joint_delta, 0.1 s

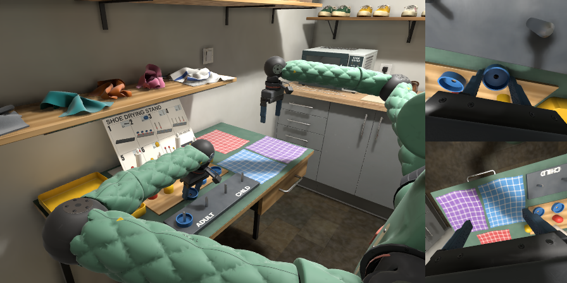R joints 127 64 -109 109 -70 98 -136, 681 -394 251, 0 0 -100, 0 100 0, 110. L joints 98 30 -100 108 -103 79 -100, 770 9 23, 30 1 -95, 0 100 1, 55. Torso joints 476. Base. Camera 115 603 645, 61 -67 -42, -74 -67 0

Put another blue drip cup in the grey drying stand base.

L501500501500502501499495 B500500500
